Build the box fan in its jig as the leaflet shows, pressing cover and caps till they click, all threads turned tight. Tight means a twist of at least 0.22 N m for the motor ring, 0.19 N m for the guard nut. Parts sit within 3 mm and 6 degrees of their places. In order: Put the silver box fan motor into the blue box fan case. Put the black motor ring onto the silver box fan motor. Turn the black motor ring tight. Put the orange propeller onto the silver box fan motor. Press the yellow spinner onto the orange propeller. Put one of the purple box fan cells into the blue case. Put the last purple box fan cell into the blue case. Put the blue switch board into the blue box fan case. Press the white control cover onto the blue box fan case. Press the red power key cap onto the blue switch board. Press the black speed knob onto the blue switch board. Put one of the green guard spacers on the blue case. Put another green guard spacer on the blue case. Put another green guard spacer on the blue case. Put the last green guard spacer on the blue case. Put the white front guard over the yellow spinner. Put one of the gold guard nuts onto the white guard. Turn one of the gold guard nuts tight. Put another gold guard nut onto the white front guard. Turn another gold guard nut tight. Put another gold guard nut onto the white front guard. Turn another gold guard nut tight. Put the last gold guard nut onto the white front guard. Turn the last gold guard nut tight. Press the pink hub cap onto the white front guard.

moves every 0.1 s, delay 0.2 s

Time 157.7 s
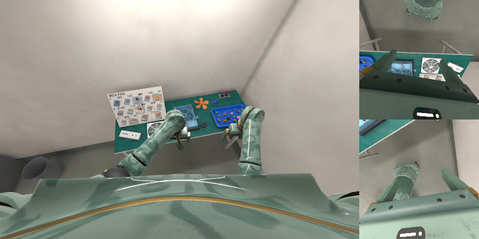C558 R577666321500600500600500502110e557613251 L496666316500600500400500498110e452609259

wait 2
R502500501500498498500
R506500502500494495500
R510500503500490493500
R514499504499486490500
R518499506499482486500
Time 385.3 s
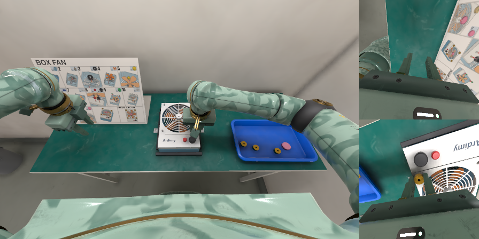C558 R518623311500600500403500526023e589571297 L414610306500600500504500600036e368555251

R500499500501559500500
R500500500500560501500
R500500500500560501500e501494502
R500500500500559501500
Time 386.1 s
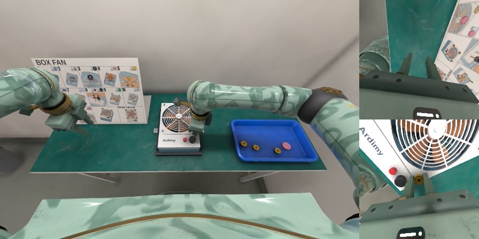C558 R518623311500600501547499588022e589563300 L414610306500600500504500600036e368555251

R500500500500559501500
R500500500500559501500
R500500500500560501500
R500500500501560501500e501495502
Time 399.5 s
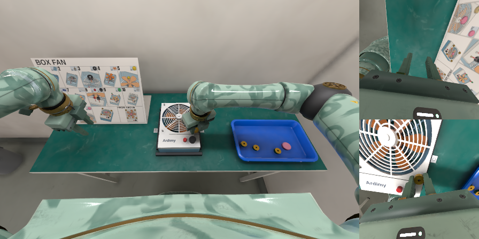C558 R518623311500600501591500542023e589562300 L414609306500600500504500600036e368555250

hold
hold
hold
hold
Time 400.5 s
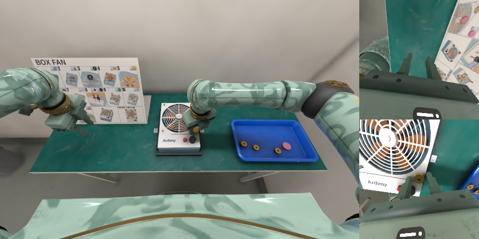C558 R519620311500600501591500542039e591559300 L414609306500600500504500600036e368555250

R551501490500465500500
R560507488500459500500
R562509487500457499500
R562509488500457499500
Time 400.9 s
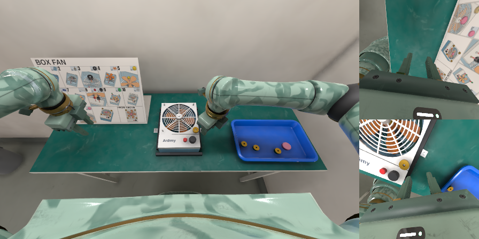C558 R536618308499600501566500575039e610559289 L414609306500600500504500600036e368554250

R562509488500457499500
R562509487500456499500
R561509487500456499500
R562509488500456499500
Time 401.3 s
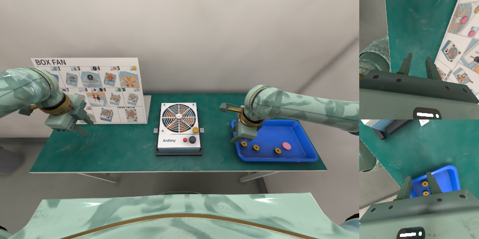C558 R563622303499600501507499600039e629556267 L414609306500600500504500600036e368554250

R562509488500457499500
R560508488500458500500
R556508489500460500500
R545507491500467499500
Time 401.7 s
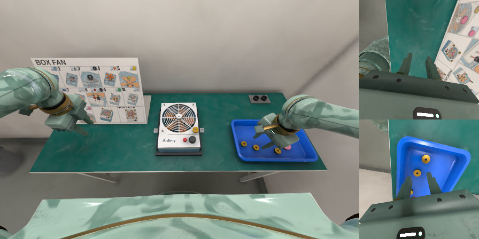C558 R590626297500600500446499584039e638545246 L414609306500600500504500600036e368554250

R532507494500476499500
R518510497500486499500
R507511498
R501507499500499500500
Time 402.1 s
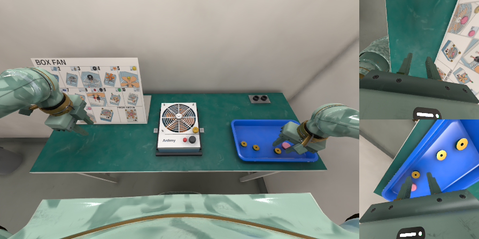C558 R607629294500600500415500553039e639540239 L414609306500600500504500600036e368555250

hold
hold
hold
hold
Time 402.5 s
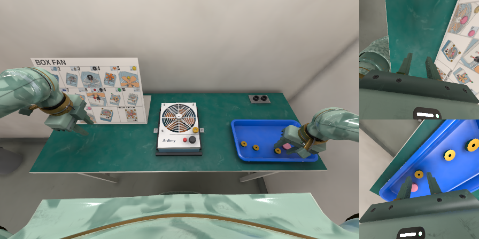C558 R608632294500600500414500551039e639540240 L414609306500600500504500600036e368555250

R501509500
R501518501
R501519500
R501515500
R500508499
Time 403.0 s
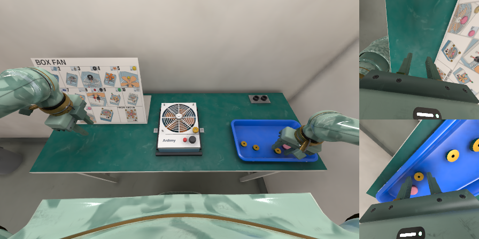C558 R608638294500600500414500551039e639543242 L414609306500600500504500600036e368554250

hold
hold
hold
hold
R500500500500500500461
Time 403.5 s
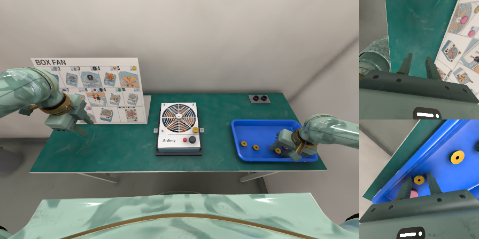C558 R608640294500600500414500551039e639544242 L414609306500600500504500600036e368555250

hold
hold
hold
R496493502500498500500
R488482505500496500500
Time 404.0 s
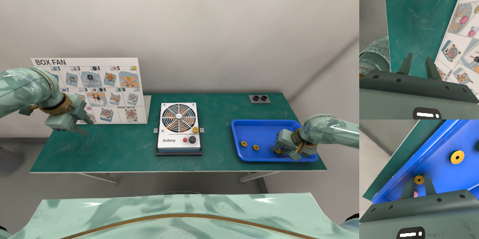C558 R608640294500600500414500551024e639544243 L414609306500600500504500600036e368555250

R474478511500492500500
R457482517500486500500
R447486522500483500500
R443488523500482500500
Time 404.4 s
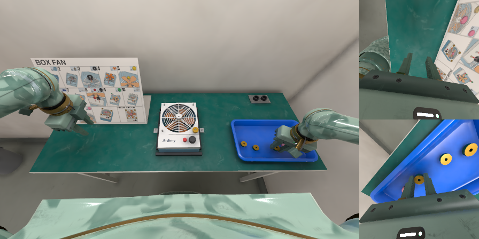C558 R600633298500600500410500543024e638547247 L414609306500600500504500600036e368555251

R443490523500481500500
R443490523501481500500e474519548
R444490523501482500500e470515548
R443490523500482500500
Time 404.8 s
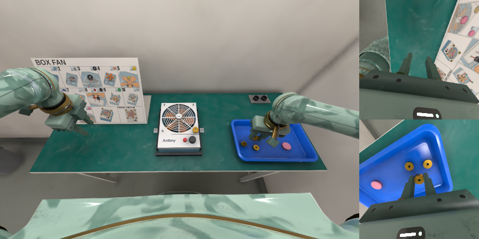C558 R576628308500600500401500516024e629557266 L414609306500600500504500600036e368555251

R442490523500481501500
R443489523500481501500
R444490523501482500500
R444490523501482500500
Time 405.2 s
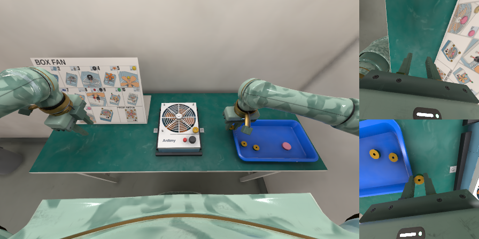C558 R551624318500600500401500488024e612562286 L414609306500600500504500600036e368554250

R444490523501482500500
R443489523501482501500
R443490523501482501500
R443490523501481500500
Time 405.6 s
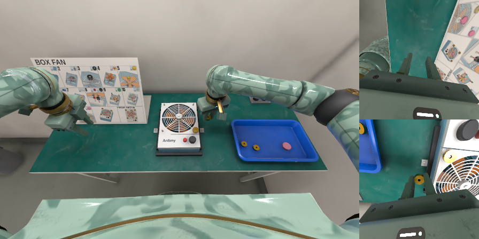C558 R526620328501600500408501461024e589563300 L414609306500600500504500600036e368554250

R444490523501481500500
R443489524501482501500
R447491522501483501500
R454495519501485501500
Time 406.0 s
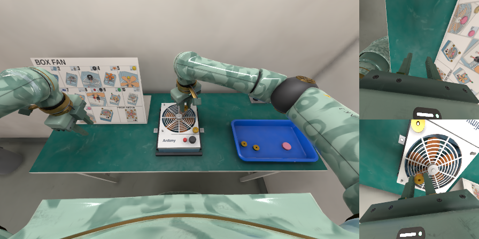C558 R501615338501600500422501437024e562560306 L414609306500600500504500600036e368554250

R467501514501489501500
R483509508501494501500
R494511504
R499507502501500500500
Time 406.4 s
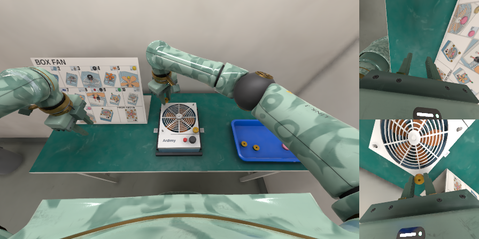C558 R484614345500600500437500423024e543559304 L414609306500600500504500600036e368554250

hold
R501500499
hold
hold
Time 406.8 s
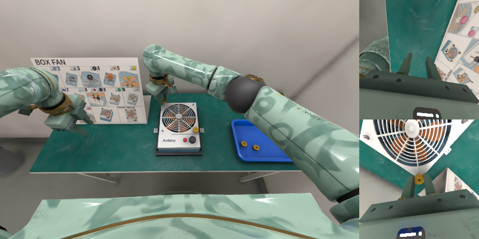C558 R483617346500600501437501422024e542560304 L414609306500600500504500600036e368554250

hold
hold
R501501500499500501500
R501503500
R501506500
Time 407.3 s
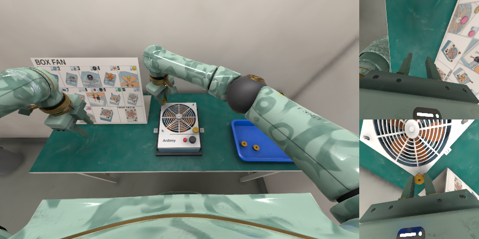C558 R483617346500600501437500422024e542560304 L414609306500600500504500600036e368554250

R500508499
R500508499
R500506500
R500503500
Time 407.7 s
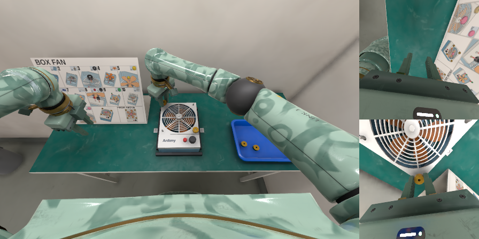C558 R483621346499600500437500422024e542561303 L414609306500600500504500600036e368554250

hold
hold
R500500500500524501500
R500500500500549501500
R500500500500558501500
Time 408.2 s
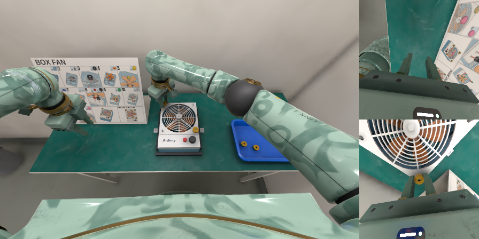C558 R483622346499600500434500425024e542562303 L414609306500600500504500600036e368554250

R500500500499558501500
R500500500499559501500
R500500500500559501500e501495502
R501501500500558501500
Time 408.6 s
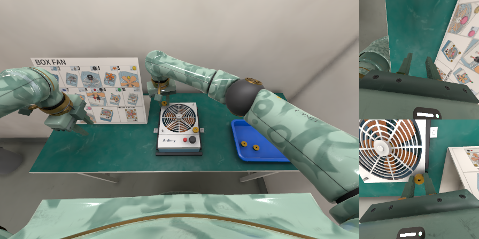C558 R483622346499600500400499502024e542561303 L414609306500600500504500600036e368554250

R501501500500559501500
R501501500499559500500
R501501500499559500500
R501501500500559500500
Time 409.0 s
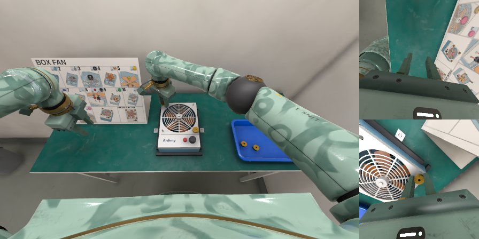C558 R483622346499600500438499578024e542560304 L414610306500600500504500600036e368555250

R502501499499559500500e502495503
R502501499499559501500
R502501499499559501500
R502501499499559500500
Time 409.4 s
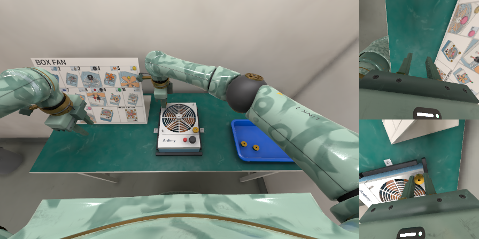C558 R483622346499600500521500598024e542558304 L414609306500600500504500600036e368554250

R502501499499559500500
R501501498499558501500
R501501498499558501500e500494501
R501501498498559501500
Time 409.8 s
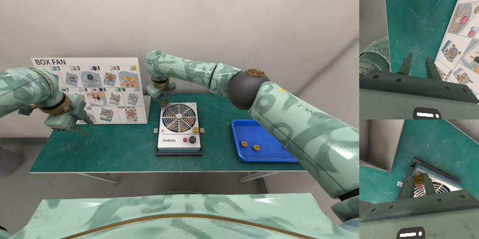C558 R483622346499600501589500545024e542556305 L414609306500600500504500600036e368554250

R501501498498558501500
R501501498499558501500
R501501498499559501500
R500501498499558501500
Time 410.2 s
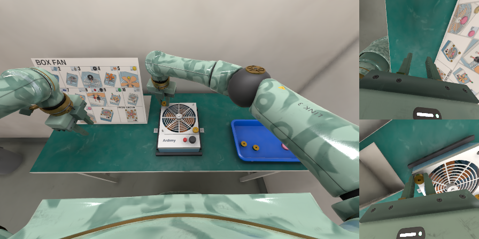C558 R483622346499600500591501460024e542554305 L414610306500600500504500600036e368555250

R500501499500554501500e500493503
R500501499500534500500
R500501499500512500500
R500501499500502500500
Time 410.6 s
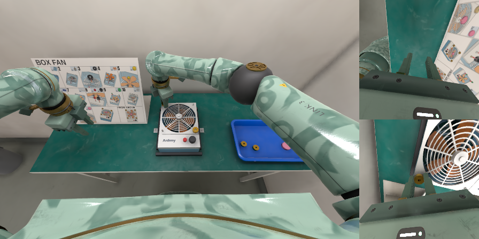C558 R483622346499600500534501406024e542552306 L414609306500600500504500600036e368555251

hold
hold
R500501499500499500510
R500501499500499500509
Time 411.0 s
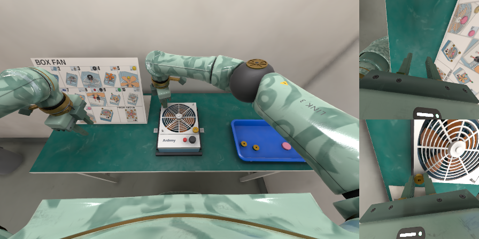C558 R483622346499600500529501404024e542551306 L414609306500600500504500600036e368554250

hold
hold
R500499499500496500500
R500499499500476500500
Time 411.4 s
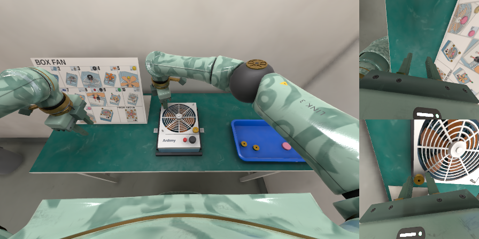C558 R483622346499600500529501404033e542552306 L414609306500600500504500600036e368554250

R500499500500455500500
R501499500500445500500
R500500499501444500500
R500500499501443500500
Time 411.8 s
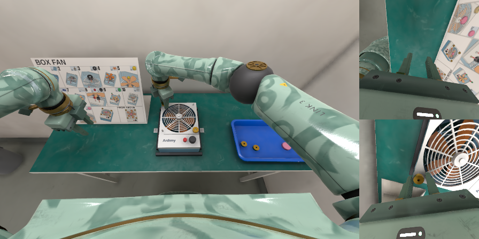C558 R483622346499600500568501427033e542554305 L414609306500600500504500600036e368554250

R500499500501443500500
R500499500501443499500
R500500500501444499500e498501499
R500500499500443500500
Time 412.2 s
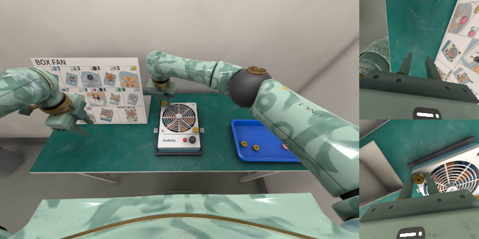C558 R483622346499600500600501504033e542556305 L414609306500600500504500600036e368554250

R500499499500443500500
R501499500501444500500
R500500500501444500500
R500500499501443499500
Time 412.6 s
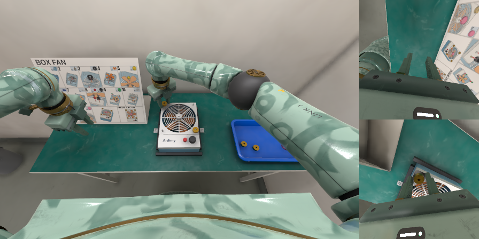C558 R483622346498600500562501578033e542558304 L414609306500600500504500600036e368555250

R500499499501443499500
R500499499500443500500
R500500500500443500500e500501499
R500500500501443500500
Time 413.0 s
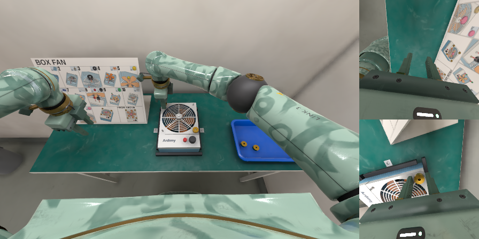C558 R483622346499600500482500598033e542560304 L414609306500600500504500600036e368555250

R500499500501444500500
R501499500501444500500
R500499499501443500500
R500500499501443500500
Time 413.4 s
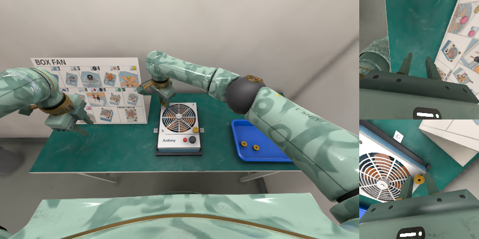C558 R483622346499600500414499551033e542561303 L414609306500600500504500600036e368554250

R500500500501447500500
R500499500500467500500
R500499500500488500500
hold
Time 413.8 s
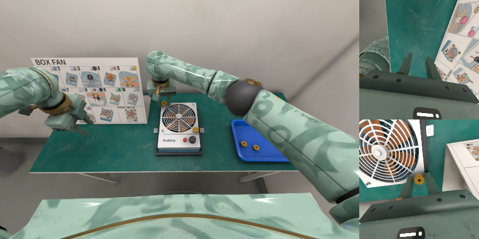C558 R483622346499600500403499475033e541562303 L414609306500600500504500600036e368554250

hold
R501500499500500500467
hold
hold
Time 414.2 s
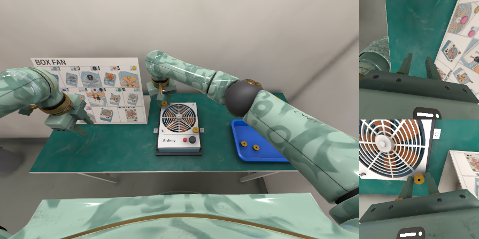C558 R483622346499600500404499470024e542562303 L414609306500600500504500600036e368554250

hold
R500500500500504500500
R500500500500524500500e501495502
R500500500500545500500
R501500500500555500500
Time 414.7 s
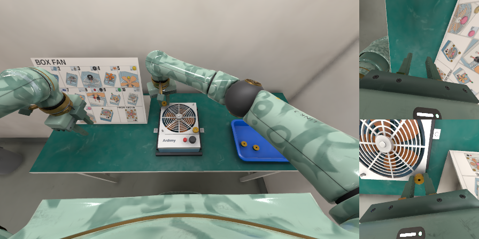C558 R483622346499600500403499477023e542561303 L414609306500600500504500600036e368555251

R501500500499556500500
R501500500499557500500
R501500500500557500500
R501500499499557500500
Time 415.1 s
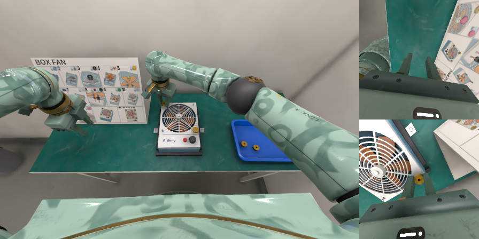C558 R483622346499600500416499555023e542560303 L414609306500600500504500600036e368554250

R501500499499557500500
R501500499499557500500e501494502
R501500499499557500500
R501500499499557500500
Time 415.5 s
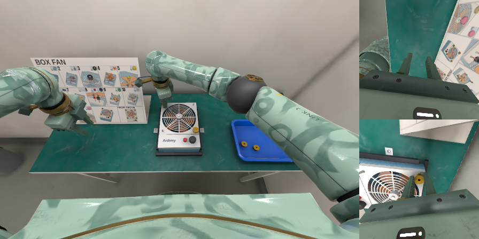C558 R483622346499600501487499599023e542559304 L414609306500600500504500600036e368554250

R501500499499557501500
R501500499499557501500
R501500499499557501500
R501500499499557501500e500493501
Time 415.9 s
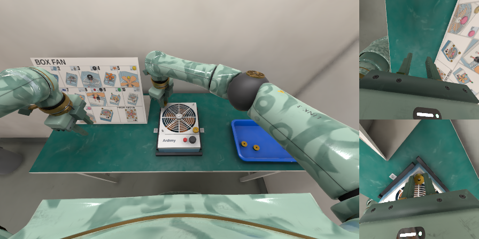C558 R483622346499600501566500575023e542557304 L414609306500600500504500600036e368554250

R501500499499557501500
R501500499499557501500
R501500499499557501500
R501500499499557501500
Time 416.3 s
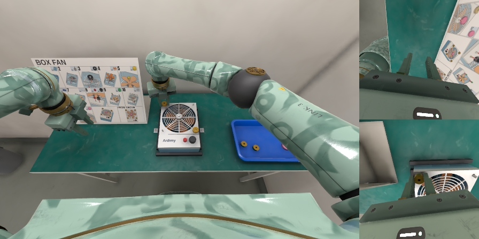C558 R483622346499600501600501499023e542555305 L414610306500600500504500600036e368555251

R501500499499556501500
R501500499499556501500e501493503
R501500499500553500500
R501500499500533500500
